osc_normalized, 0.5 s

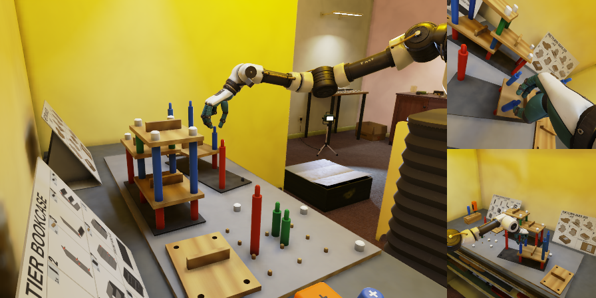R 473 -682 199, 7 -2 -100, 97 -24 7, 26, tips 15 26 124, 24 67 125, 6 69 125, -10 42 59, -22 41 53. Base. Camera 1134 235 450, -58 -76 -30, -80 61 1

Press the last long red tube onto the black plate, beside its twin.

[0.236, 0.407, 0.201, 0.023, 0.067, -0.014, 0.36, 0.000, 0.000, 0.000, 0.003, -0.009, 0.003, 0.000, 0.000, 0.000, 0.001, -0.006, 0.030, 0.000, -0.002, 0.023, 0.000, 0.000, 0.000]
